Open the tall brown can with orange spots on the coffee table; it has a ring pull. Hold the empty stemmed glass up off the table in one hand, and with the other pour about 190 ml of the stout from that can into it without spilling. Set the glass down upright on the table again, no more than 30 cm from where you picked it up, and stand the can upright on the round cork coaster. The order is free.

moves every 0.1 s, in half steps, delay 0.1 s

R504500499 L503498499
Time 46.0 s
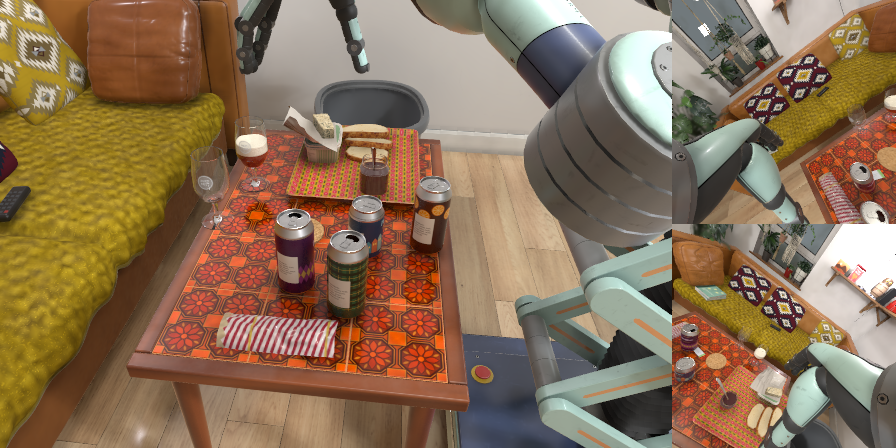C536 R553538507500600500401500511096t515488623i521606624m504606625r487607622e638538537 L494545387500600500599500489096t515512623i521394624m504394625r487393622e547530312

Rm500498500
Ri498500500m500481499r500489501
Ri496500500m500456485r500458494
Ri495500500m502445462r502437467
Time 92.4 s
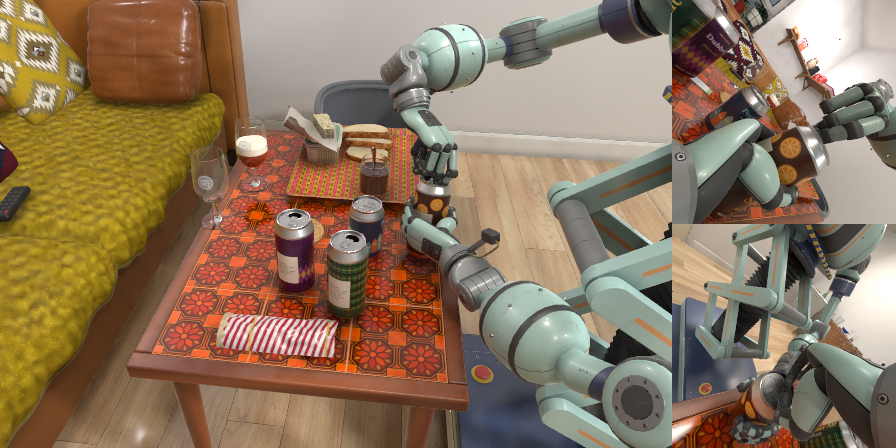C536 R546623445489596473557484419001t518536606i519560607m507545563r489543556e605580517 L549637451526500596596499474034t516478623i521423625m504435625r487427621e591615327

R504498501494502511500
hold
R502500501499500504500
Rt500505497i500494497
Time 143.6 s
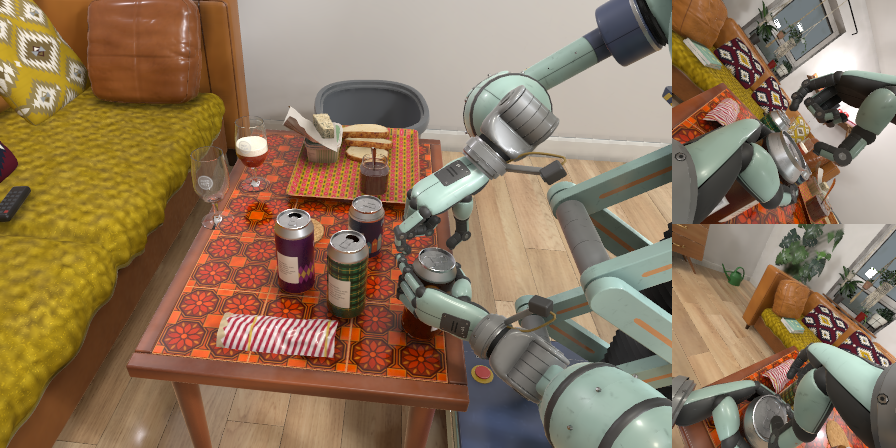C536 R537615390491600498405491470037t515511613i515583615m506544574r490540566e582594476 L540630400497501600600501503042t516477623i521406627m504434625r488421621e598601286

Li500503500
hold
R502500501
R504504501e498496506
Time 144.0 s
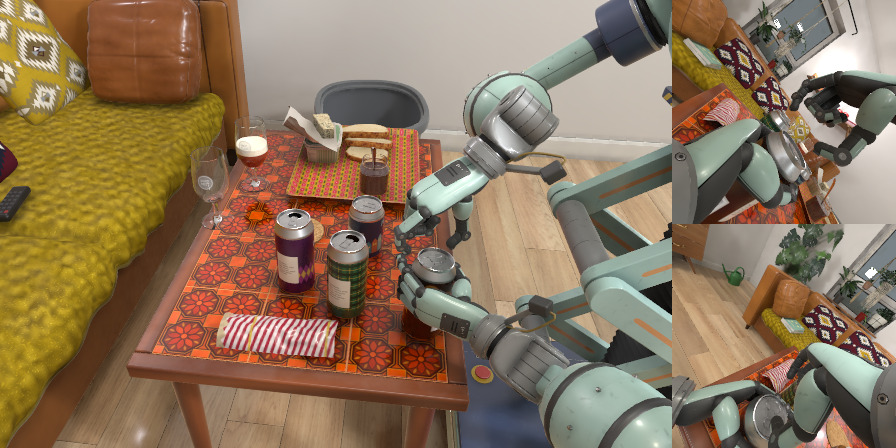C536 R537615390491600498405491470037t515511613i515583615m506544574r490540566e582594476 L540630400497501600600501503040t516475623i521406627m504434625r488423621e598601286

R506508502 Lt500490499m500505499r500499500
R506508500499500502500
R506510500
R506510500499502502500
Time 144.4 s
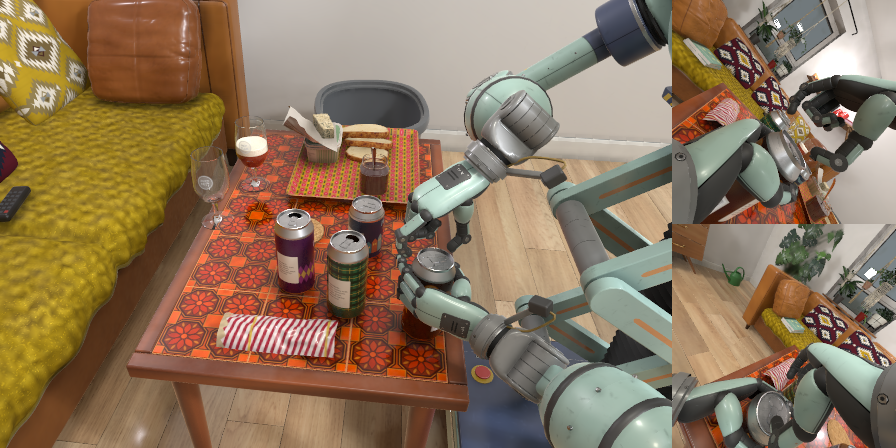C536 R537617390491600497405490470037t515511613i515583615m506544574r490540566e582595477 L540630400497501600600501503041t516476624i521406627m504434625r488422621e598601286

R506510500
R504508499
R502508501
R500506500
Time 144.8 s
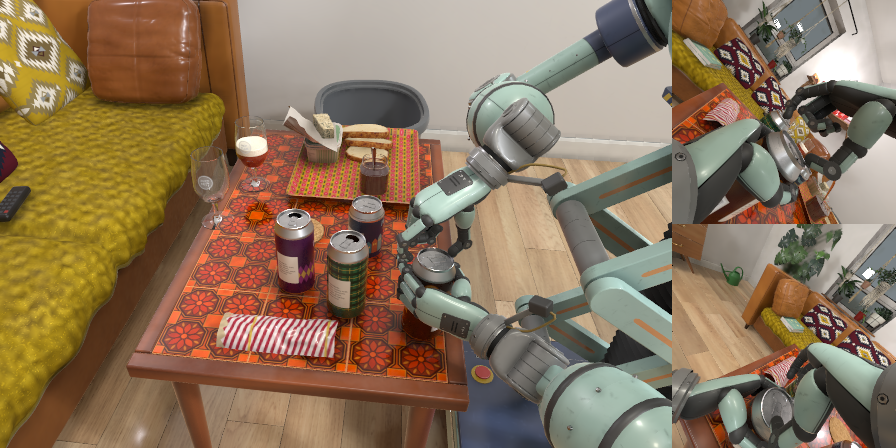C536 R538619390490599497405490471037t515511613i515583615m506544574r490540566e583596477 L540630400497501600600501503041t516476624i521406627m504434625r488422621e598601286

R500506500
R503506499
R502498501
hold
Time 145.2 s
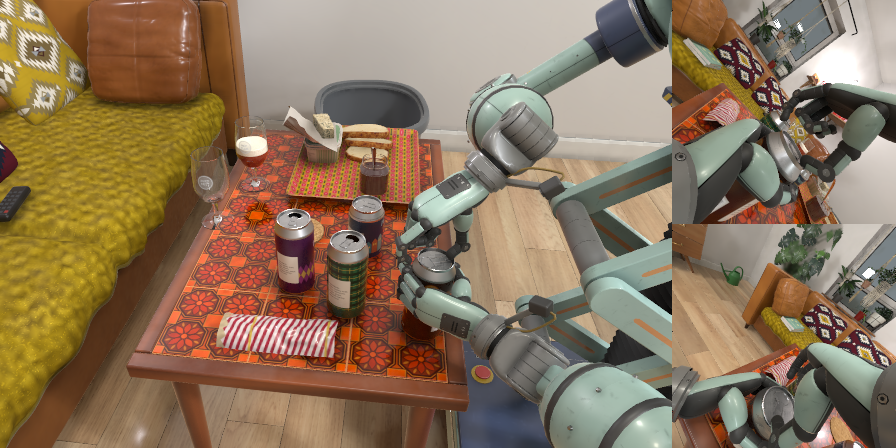C536 R538620390490599497405490471036t515512613i515583615m506544574r490540566e584596478 L540630400497501600600501503041t515476624i521406627m504434625r488422621e598601286

R503498499
hold
hold
hold
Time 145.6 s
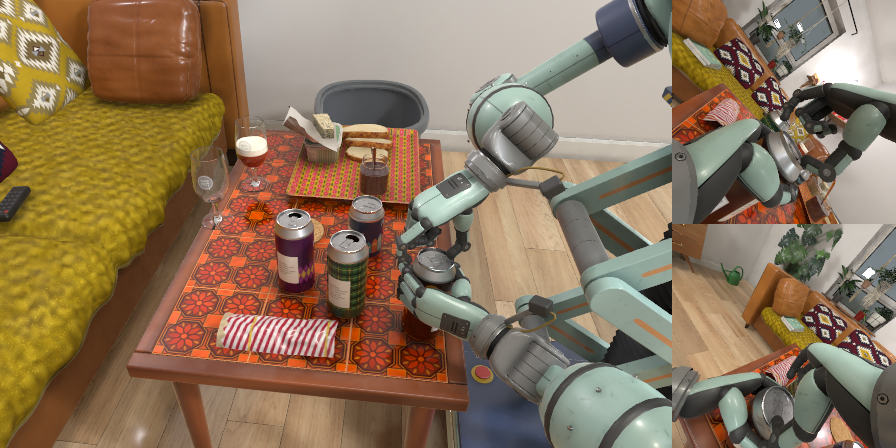C536 R538620390490599497405490471037t515511613i515583615m506544574r490540566e584596477 L540630400497501600600501503041t515476624i521406627m504434625r488422621e598601286

Lt499490498i501502501m501504499r500501500
Rt501499500
R503500499
R501502498
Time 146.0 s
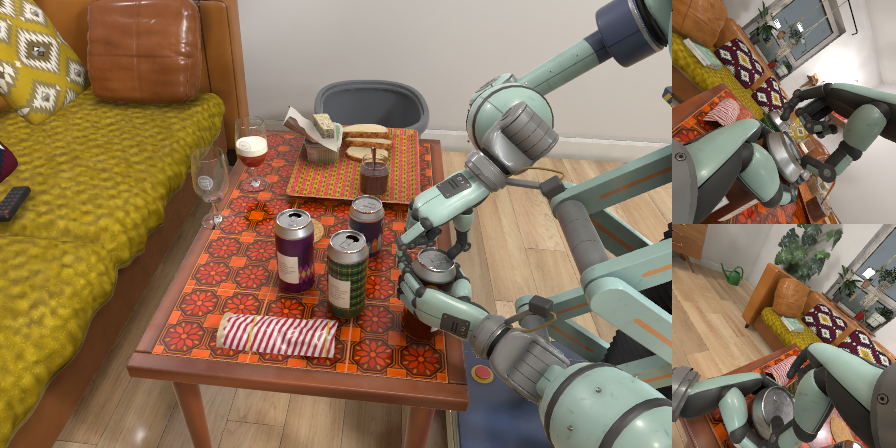C536 R538620390490599497405490471037t515511613i515583615m506544574r490540566e584596477 L540630400497501600600501503042t515476624i522404627m504434625r488422621e598601286

R496502499
R494502498
R494502498t499500500
R494500498
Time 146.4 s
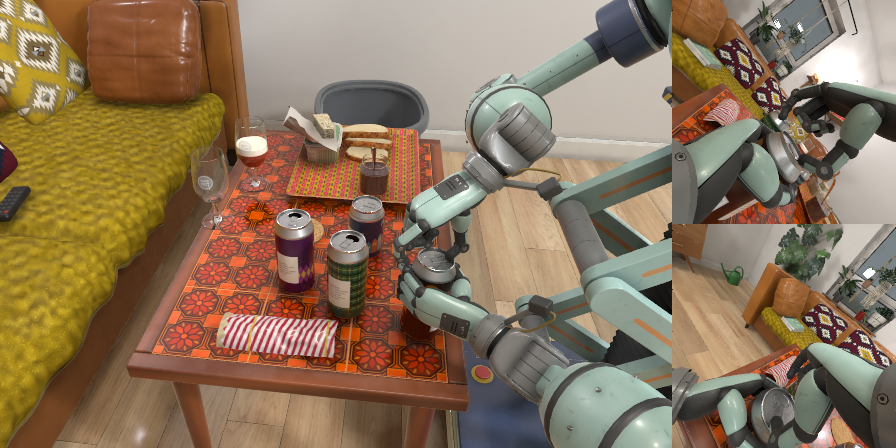C536 R537621390490599497405490470038t515510613i515583615m506544574r490540566e584596477 L540630400497501600600501503042t514476624i522404627m504434625r488422621e598601286

R494500498499500502500 Lt501490498i499504500r500499500
R492502497
R492502499
R494500500t500502500 Lt501492499r500502500
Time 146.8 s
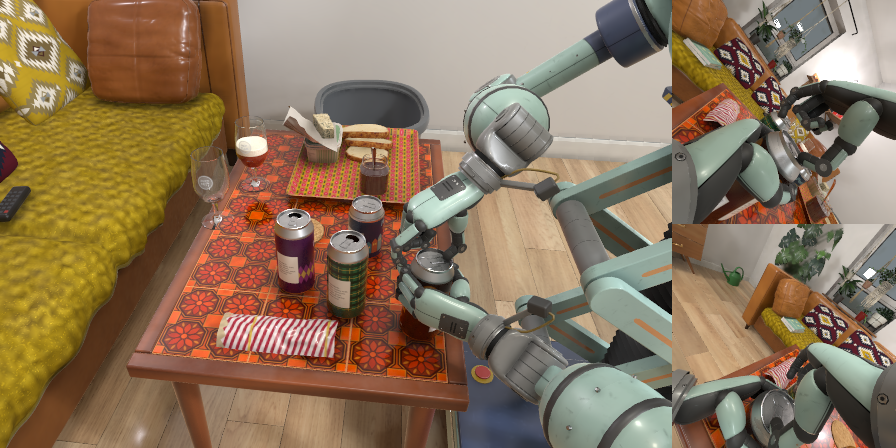C536 R535620389490599497405490470039t515509613i515583615m506544574r490540566e583596476 L539630400497501600600501503040t515474623i521406626m504433625r488421621e598601286

hold
Rt500503500
Rt500504500 Lr499500500
Rt500504499
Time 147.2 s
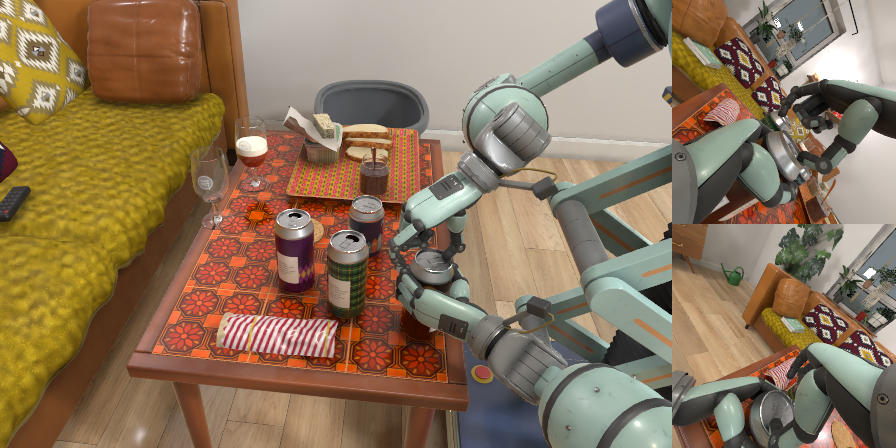C536 R535620389490599497405490470040t515509614i515583615m506544574r490540566e583596476 L539630400497500600600501503041t516475623i521405626m504433625r488423621e598601286

Rt500505499
R496502499
R494502498t499505499
R492502499
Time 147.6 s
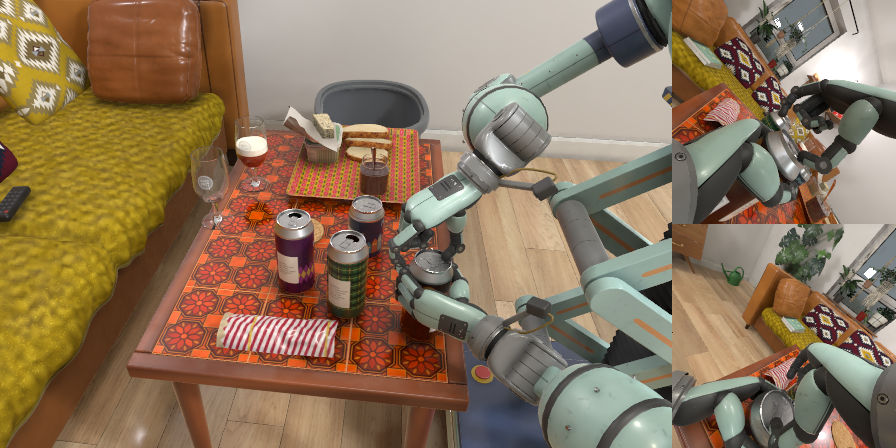C536 R535620389491600497405490470039t515509614i515583615m506544574r490540566e583596476 L539630400497500600600501503041t516474623i521405626m504433625r487422621e598600286

Lt498493499m500506498r501501500
R494502500t500506499
Rt500506498
hold
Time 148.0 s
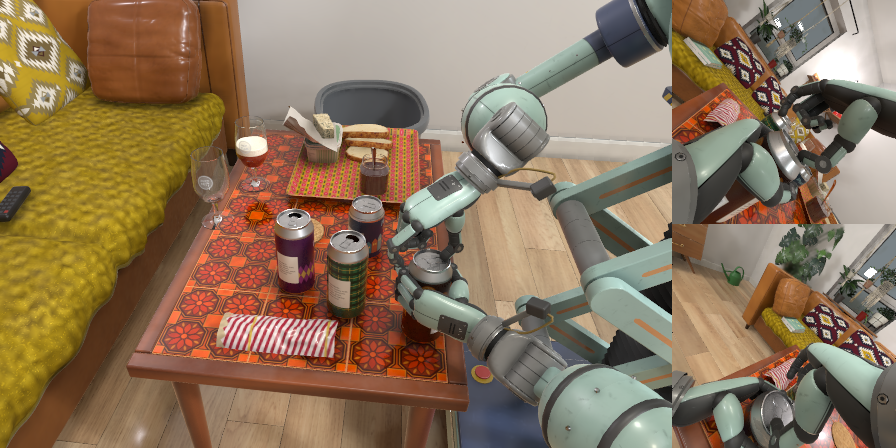C536 R535620389491600497405490470039t514509614i515583615m506544574r490540566e583596476 L539630400497500600600501503041t516474623i520404626m504433624r488423621e598600286

R502498501500500500500
R500498500498500506500t501507498
R496496501495502515500
R496494501495502521500
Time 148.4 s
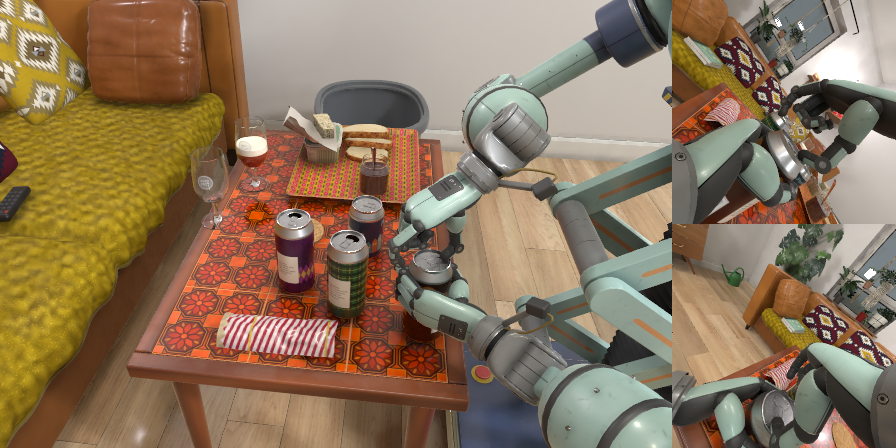C536 R535620389487599496405486470038t515510613i515583615m506544574r490540566e584597477 L539630400497500600600500503041t516474623i520404626m504433624r488423621e598600286

R496494501495500521500
R496496501495500515500
R496498501
Lt497494499i502505502m501505500r500499500
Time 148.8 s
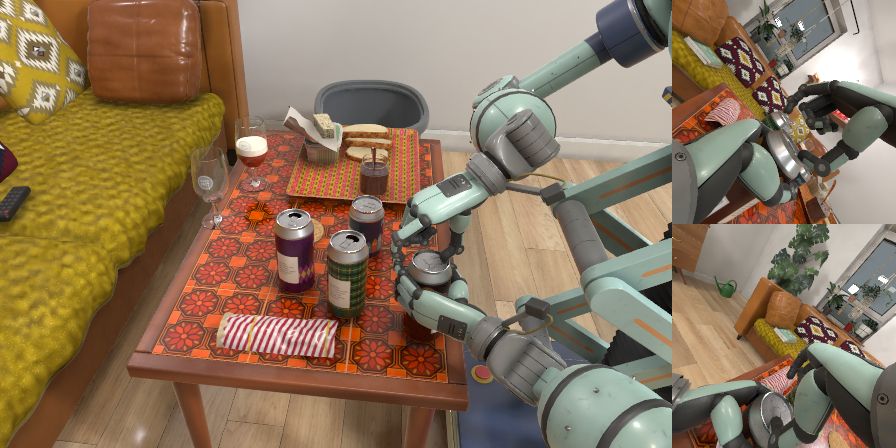C536 R535619389478597493407477471038t515510613i515583615m506544574r490540566e586598479 L539630400497500600600500503041t516474623i520404626m504433624r488423621e598600286

hold
hold
R494498500t500508498 Li501506501m500504499
R494496500
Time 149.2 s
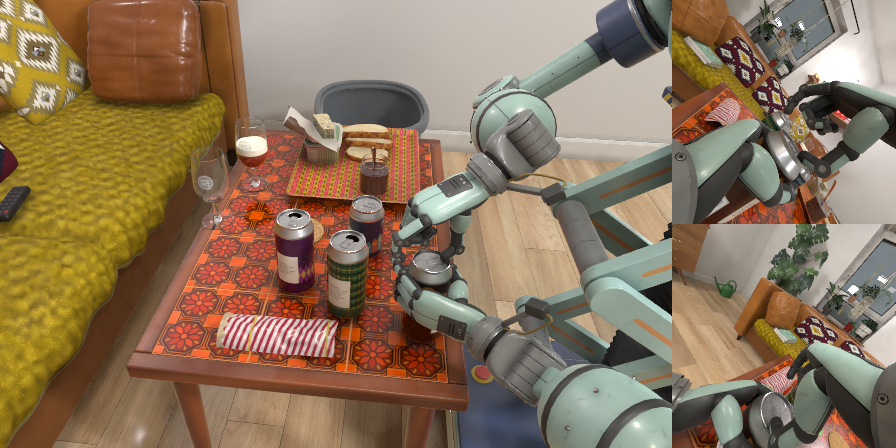C536 R535619389478597493407477471038t515510613i515583615m506544574r490540566e586598479 L539630400497500600600500503043t515475624i521401626m504433625r488422621e598600286

R494492500
R494492498
R494490498
R494490498t500508498 Li500506502m501505499
